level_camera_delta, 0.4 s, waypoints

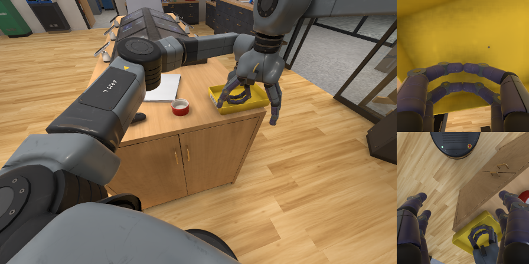R 160 301 379, 0 100 0, -88 0 47, 151, tips 22 -87 176, 22 87 176, -22 87 176, -22 -87 176. L 193 466 641, 0 100 0, 100 0 3, 0, tips 22 9 156, 22 -8 156, -22 -8 155, -22 7 155. Camera 484, 0 74 67, 100 0 0

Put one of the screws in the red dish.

R500500500 L490461498500500500500t500496498i500505497m500505498r500496498
